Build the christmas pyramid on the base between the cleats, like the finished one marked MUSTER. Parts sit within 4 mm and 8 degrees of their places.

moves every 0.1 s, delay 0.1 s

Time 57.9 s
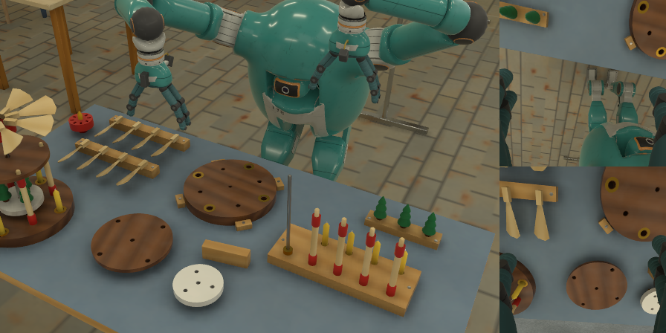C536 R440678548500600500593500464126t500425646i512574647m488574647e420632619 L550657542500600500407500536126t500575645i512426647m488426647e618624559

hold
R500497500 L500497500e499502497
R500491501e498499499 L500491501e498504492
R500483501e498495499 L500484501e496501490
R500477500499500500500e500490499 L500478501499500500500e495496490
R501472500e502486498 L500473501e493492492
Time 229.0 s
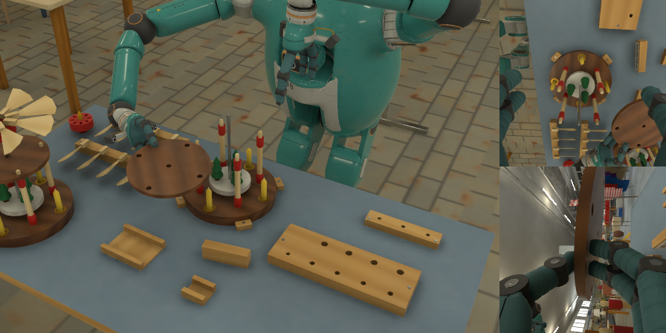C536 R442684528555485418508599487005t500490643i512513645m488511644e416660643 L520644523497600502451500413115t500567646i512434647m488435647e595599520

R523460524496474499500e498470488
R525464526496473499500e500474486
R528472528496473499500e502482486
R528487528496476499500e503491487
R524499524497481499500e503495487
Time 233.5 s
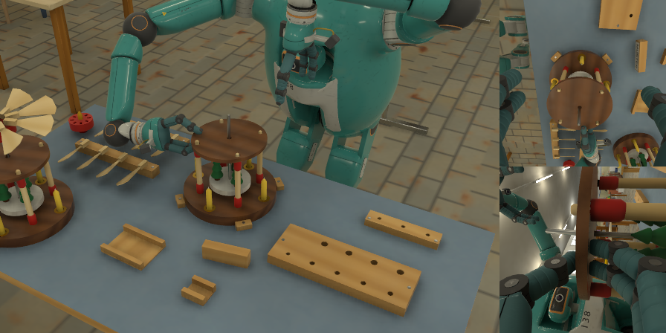C536 R464693551594483472515598490005t500490643i512512645m488511645e420654622 L520644523497600502451500413115t500567646i512434647m488435647e595599519

Rt500499500i500501500m500501500
Rt500498500i500502500m500502500
R500500500500500500500t500497499i500503500m500503500
Ri500504500m500504500
Rt500498499i500503500m500503500
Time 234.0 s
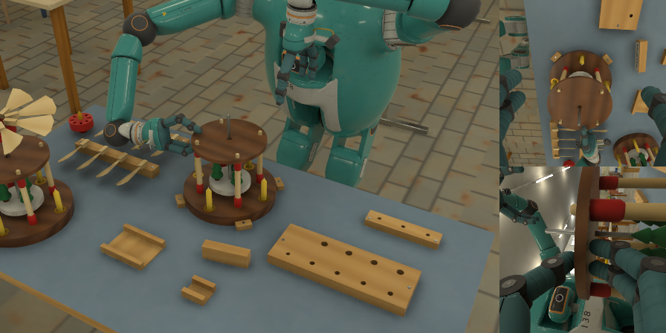C536 R464693551594483472515598490010t500487644i512515646m488513645e420654622 L520644523497600502451500413115t500567646i512434647m488435647e595599519

Rt500498500m500503500
R498500501t500496502i500502501m500503501
R487500504t500495502i500502501m500503501
R474500508501501500500i500502501m500503501
R465499514502506501500t500497501m500502501
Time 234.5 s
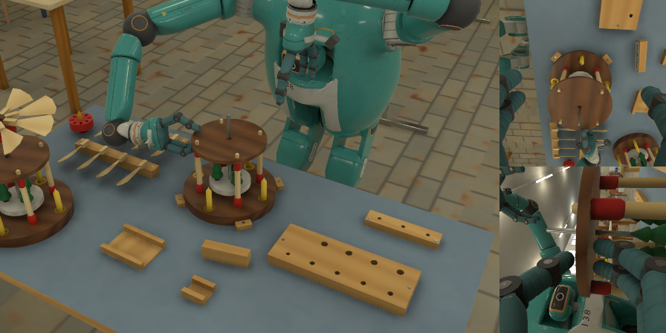C536 R462693552594483472515598490019t500482644i512518646m488518646e420654623 L520644523496600502451500413115t500567646i512434647m488435647e595599519

R462499520504512501500t500494501i500505500m500505501
R463498525507523502500t500486501i500513500m500513501e483471548
R466497529510532503500t500479500i500521500m500521500e484459565
R466496533512538504500t500475500i500526500m500526500
R465496534513541504500t500479500i500522500m500522500
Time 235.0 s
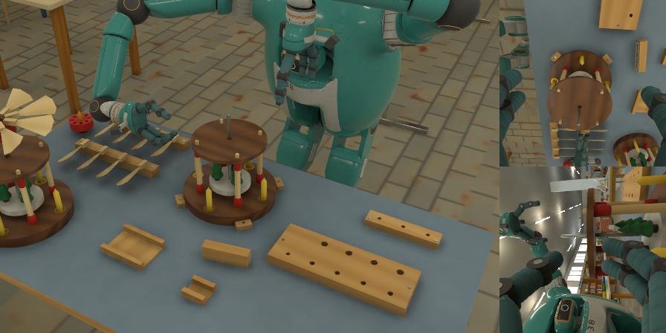C536 R442693562580490441510599497044t500468646i512530647m488530647e413643644 L519644523496600502451500413115t500567646i512434647m488435647e595599519

R465495535514541503500
R464495535515541501500
R467495532515537499500
R471496528515533497500
R473496524515529495500
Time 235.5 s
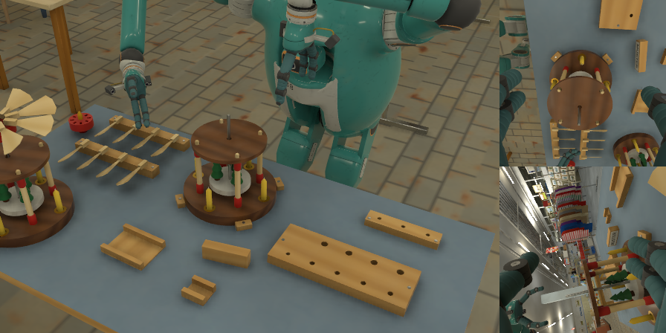C536 R421691579516515402511598517086t500448646i512551647m488551647e421625684 L520644523496600502451500413115t500567646i512434647m488435647e595599519

R479497518512522494500
R484498514509516495500
R485498512508513495500
R486498511508513495500
R486498511507513495500
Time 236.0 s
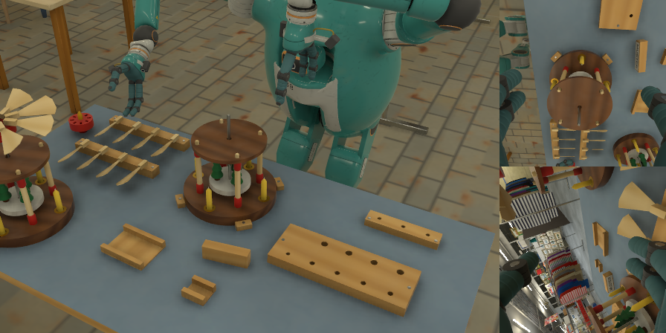C536 R409690590481537409529591530087t500448646i512551647m488551647e430617697 L520644523497600502451500413115t500567646i512434647m488435647e595599519

R486498512507513494500
R485498511508514494500
R485498511508514494500e504488499
R485499512508514494500e504488498
R484499512508513493500
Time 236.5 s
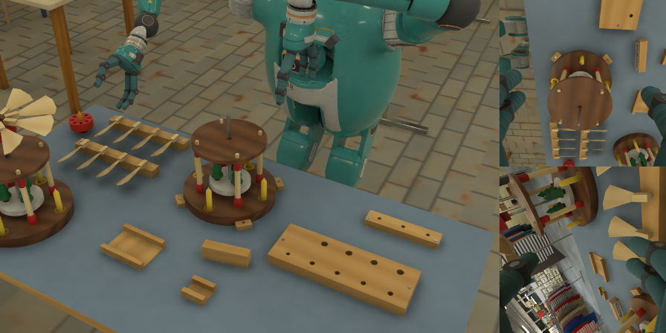C536 R401689596464552423547582534087t500448646i512551647m488551647e433612699 L520644523497600502451500413115t500567646i512434647m488435647e595599519

R484500512509513493500
R483500512510514492500
R482503513510515490500
R481504514510515489500e498493490
R481504514510515489500
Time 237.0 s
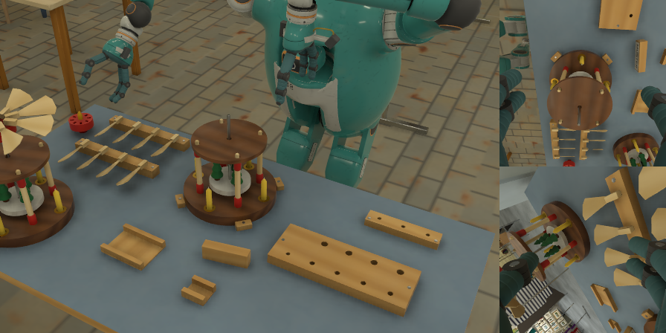C536 R391690604456570444566568532087t500448646i512551647m488551647e434604694 L520644523497600502451500413115t500567646i512434647m488435647e595599519

R480506514511515486500
R478510515512515483500
R478513516512514482500
R477516517512515481500
R474519518513516478500
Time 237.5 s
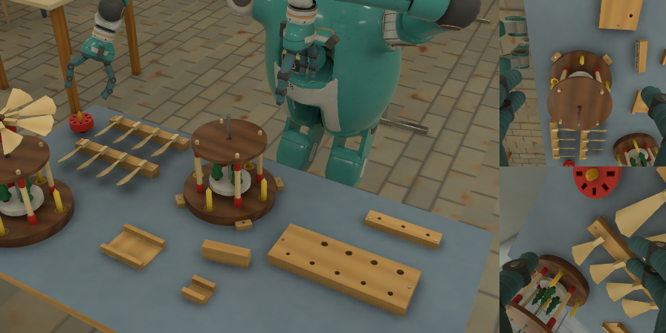C536 R380695613467590473589540522087t500448646i512551647m488551647e429610689 L520644523496600502451500413115t500567646i512434647m488435647e595599519

R472522520513516477500
R477527517512514480500
R484530513509510485500
R491527508505506492500
R496520504
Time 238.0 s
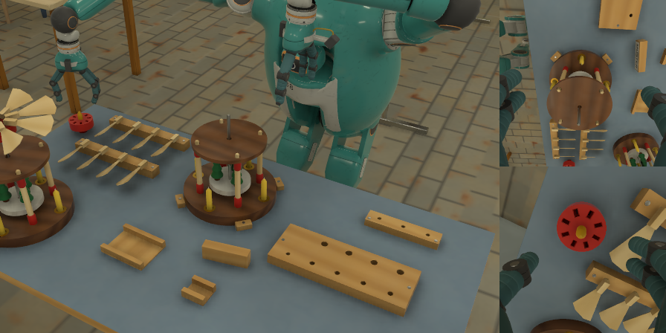C536 R368708622500600498600500502087t500448646i512551647m488551647e417636678 L519644523497600502451500413115t500567646i512434647m488435647e595599519

R499511502
R500504501501500501500
hold
hold
R500509499
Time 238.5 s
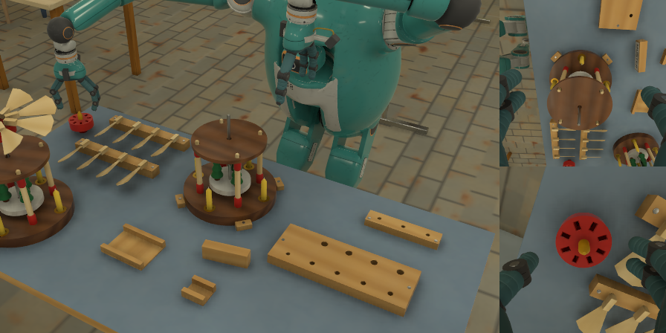C536 R367714623502600500600498500087t500448646i512551647m488551647e416640677 L520644523496600502451500413115t500567646i512434647m488435647e595599519

R500519498
R500525499501500500500
R499524500
R500520500
R500514500
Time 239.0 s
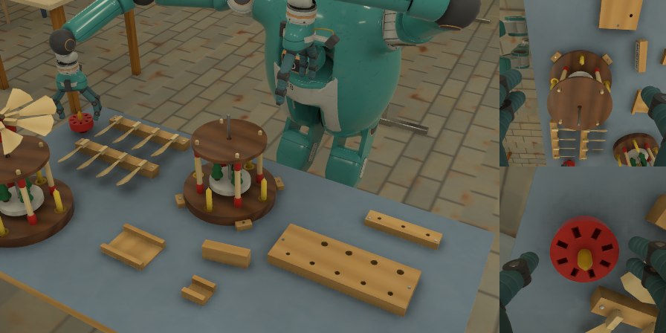C536 R367722622502600501600498500087t500448646i512551647m488551647e415645675 L519644523497600502451500413115t500567646i512434647m488435647e595599519

R500507500
hold
hold
Rt500506500i500496500m500497500
R500500500i500489500m500489500
Rt500510500i500489500
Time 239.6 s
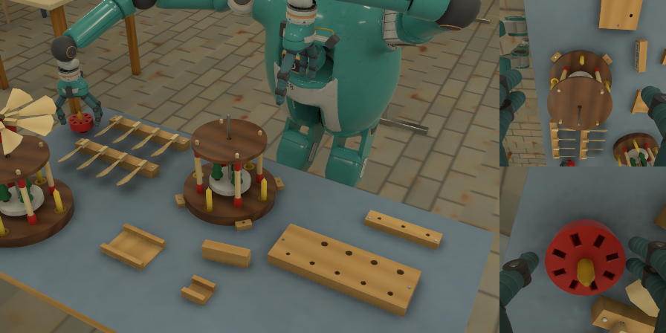C536 R367727622502600501600498500086t500448646i512551647m488551647e415647674 L520644523497600502451500413115t500567646i512434647m488435647e595599519

Rt500502500i500499500m500499500
Rt500511499i500495500m500495500
Rt500521497i500487499m500487499
Rt500527494i500480497m500480497
Rt500522495i500482497m500482497
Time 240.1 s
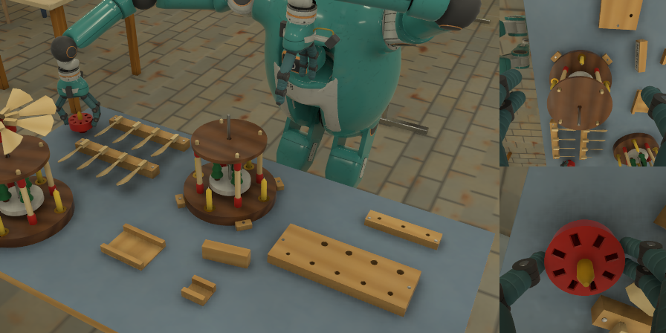C536 R367727622502600501600498500066t500459645i512542647m488543647e415647674 L520644523497600502451500413115t500567646i512434647m488435647e595599519

Rt500520496
Rt500514498i500487499m500487499
Rt500511499i500490499m500490499
Rt500508499i500493499m500493499
Rt500507499i500494499m500494499
R500498500t500506500i500495500
R501488499500499500500m500494500
R504478497500498500500t500508499i500494500
R515474490500494500500t500510499i500493500m500493500
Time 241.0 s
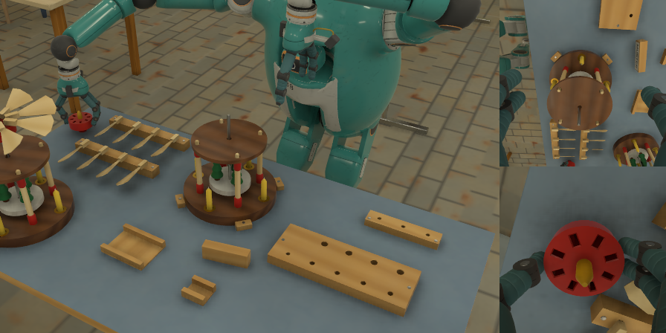C536 R367725622502600501600498501066t500458646i512541647m488542646e415646675 L519644523497600502451500413115t500567646i512434647m488435647e595599519

R526474482500489500500t500511498i500492499m500492499
R533474477500486500500
R537473474500485499500t500510499
R538473474500485499500t500509499i500493499
R538474474500485499500t500508500i500494500m500493500
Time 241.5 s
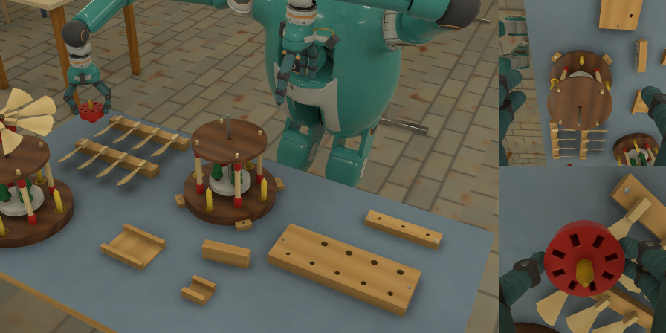C536 R382711613501600501598498521066t500459645i512541647m488542646e416638676 L520644523497600502451500413115t500567646i512434647m488435647e595599519

R538474474500485499500m500494500
R538475474500485499500e498495490
R538475474500485500500t500509499m500493500e497498486
R537474475500485500500i500493499m500492499
R537475475500485499500t500510498i500492499
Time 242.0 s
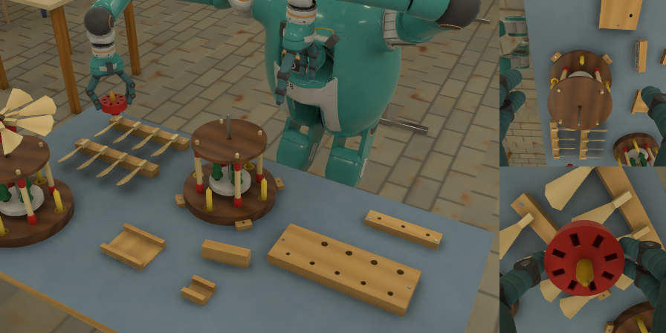C536 R403696598501600502588499548066t500459646i512541647m488542647e415636671 L520644523496600502451500413115t500567646i512434647m488435647e595599520

R538473474500485499500
R538474474500485499500t500510499
R538474474500485499500t500509500i500494500m500493500
R538474474500485499500m500494500e500495463
R538474474500485500500t500508499e502483465
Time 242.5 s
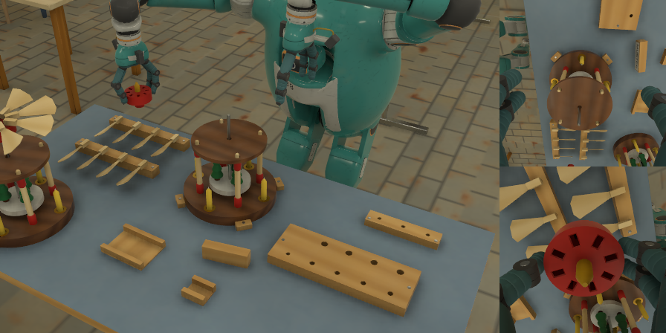C536 R423682584501600502570498571066t500459646i512541647m488542646e413639656 L520644523497600502451500413115t500567646i512434647m488435647e595599519

R538474475500485500500t500509499m500493500e504476467
R538474475500485499500i500492499m500492499e507477464
R538475474500485499500e509477465
R538476473499484499500e512474466
R539479473499485500500i500493500m500493500e515478463
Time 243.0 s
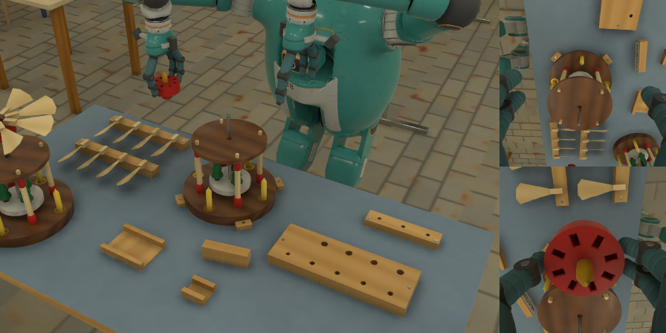C536 R444667570500600502547498589066t500459646i512541647m488542647e416628636 L520644523497600502451500413115t500567646i512434647m488435647e595599520

R540480473500485500500e518480462
R541483473500484500500t500508499i500494500e521483461
R542485472499485500500i500494499e524482463
R542489472500485499500t500509499i500493499e527481465
R540490472500485499500
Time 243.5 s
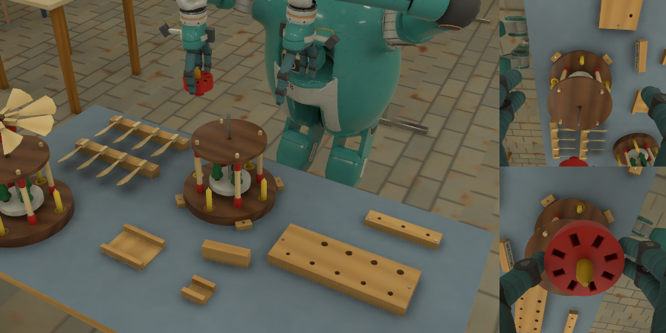C536 R467657555499600502519498598066t500459646i512541647m488542647e427617614 L520644523497600502451500413115t500567646i512434647m488435647e595599519

R533500477499488500500
R525511484499492500500
R513517491499496500500
R504516497
R500510500
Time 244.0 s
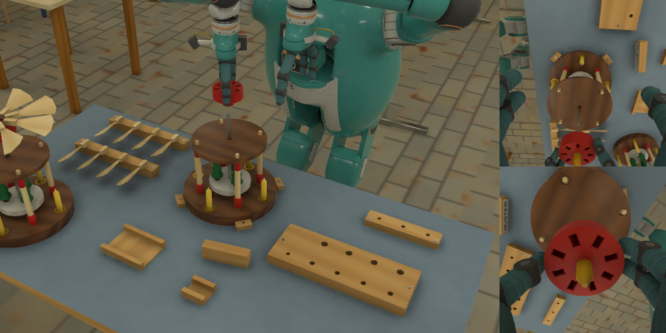C536 R483659544499600502499498600066t500459646i512541647m488542647e437616601 L520644523497600502451500413115t500567646i512434647m488435647e595599519

hold
hold
hold
R499505500500497499500
R498510501500496499500
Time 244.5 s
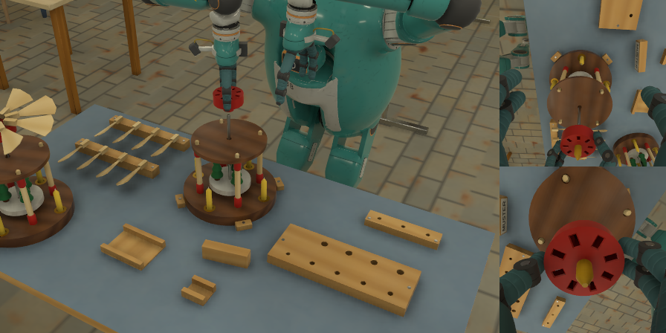C536 R483662544499600501498499600066t500459646i512541647m488542647e437617601 L520644523496600502451500413115t500567646i512434647m488435647e595599520

R498510501499497500500
R499508500499499500500
R500508500e499500501
R500509500
R500509500
